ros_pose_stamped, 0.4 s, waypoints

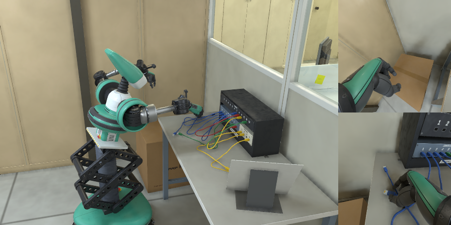R 716 45 787, 38 36 -85, 74 -67 5, 7, tips 15 31 125, 15 64 125, 6 44 74, -10 40 66, -22 39 60. L 490 345 962, 14 -17 -98, -76 -65 0, 14, tips 15 -27 124, 15 -68 126, 6 -43 74, -10 -40 66, -21 -39 59. Base. Camera -521 -1749 1776, 44 80 -41, 88 -48 0
right_pose: {position: {x: 0.7159, y: 0.0447, z: 0.7869}, orientation: {x: -0.877, y: -0.396, z: -0.257, w: 0.090}}
right_gripper: {position: 0.0072}
right_thumb: {thumb_x: 0.0151, thumb_y: 0.0315, thumb_z: 0.1246}
right_index: {index_x: 0.0153, index_y: 0.0639, index_z: 0.1252}
right_middle: {middle_x: 0.0063, middle_y: 0.0435, middle_z: 0.0740}
right_ring: {ring_x: -0.0102, ring_y: 0.0400, ring_z: 0.0658}
right_little: {little_x: -0.0217, little_y: 0.0387, little_z: 0.0596}
left_pose: {position: {x: 0.4903, y: 0.3454, z: 0.9620}, orientation: {x: 0.902, y: -0.417, z: 0.100, w: 0.048}}
left_gripper: {position: 0.0138}
left_thumb: {thumb_x: 0.0151, thumb_y: -0.0266, thumb_z: 0.1240}
left_index: {index_x: 0.0151, index_y: -0.0676, index_z: 0.1256}
left_middle: {middle_x: 0.0065, middle_y: -0.0431, middle_z: 0.0743}
left_ring: {ring_x: -0.0101, ring_y: -0.0399, ring_z: 0.0658}
left_little: {little_x: -0.0215, little_y: -0.0385, little_z: 0.0594}
base: {forward: 0.0000, left: 0.0000, turn_left: 0.000}

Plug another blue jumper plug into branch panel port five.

right_pose: {position: {x: 0.7164, y: 0.0465, z: 0.7772}, orientation: {x: -0.877, y: -0.396, z: -0.257, w: 0.093}}
right_gripper: {position: 0.0000}
right_thumb: {thumb_x: 0.0152, thumb_y: 0.0349, thumb_z: 0.1247}
right_index: {index_x: 0.0163, index_y: 0.0568, index_z: 0.1254}
right_middle: {middle_x: 0.0062, middle_y: 0.0436, middle_z: 0.0740}
right_ring: {ring_x: -0.0103, ring_y: 0.0402, ring_z: 0.0654}
right_little: {little_x: -0.0214, little_y: 0.0387, little_z: 0.0596}
left_pose: {position: {x: 0.4902, y: 0.3450, z: 0.9622}, orientation: {x: 0.902, y: -0.418, z: 0.100, w: 0.048}}
left_gripper: {position: 0.0139}
left_thumb: {thumb_x: 0.0152, thumb_y: -0.0264, thumb_z: 0.1241}
left_index: {index_x: 0.0150, index_y: -0.0679, index_z: 0.1255}
left_middle: {middle_x: 0.0064, middle_y: -0.0432, middle_z: 0.0745}
left_ring: {ring_x: -0.0101, ring_y: -0.0399, ring_z: 0.0655}
left_little: {little_x: -0.0212, little_y: -0.0385, little_z: 0.0594}
